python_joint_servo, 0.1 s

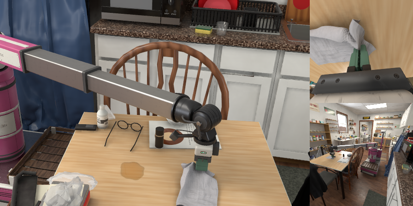R joints 28 93 367 381 0 -92 151, 1080 -599 794, 1 1 -100, -2 100 1, 2. Camera 1086 -1605 1533, -15 88 -46, 98 18 3
arm.servo_j([0.485, 1.616, 0.367, 0.381, 0.008, -1.614, 2.634])
arm.gripper.move(0.002)

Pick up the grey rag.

arm.servo_j([0.484, 1.652, 0.366, 0.379, 0.008, -1.650, 2.635])
arm.gripper.move(0.000)
